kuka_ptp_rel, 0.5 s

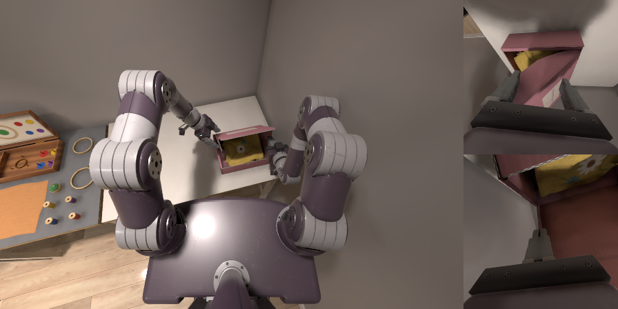R joints 9 48 48 107 -19 -93 -4, 466 -180 938, 93 18 -32, -17 98 6, 2. L joints -1 33 39 80 51 40 -133, 464 70 950, -1 -50 -87, 100 -2 0, 80. Torso joints 794. Base. Head 0 62. Camera 7 0 1651, 47 0 -88, 0 -100 0

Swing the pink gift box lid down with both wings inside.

R: GRIP(3.0)
L: PTP_REL {A1 3.16, A2 -9.56, A3 -2.11, A4 6.65, A5 -4.86, A6 3.84, A7 4.63}
L: GRIP(80.3)
